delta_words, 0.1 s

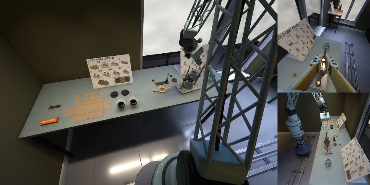R 512 532 816, 62 72 30, 43 0 -90, 12. Base. Camera 847, 0 75 66, 100 0 0

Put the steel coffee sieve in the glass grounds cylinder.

R down 30 tipaway 0 close 12 B500500500
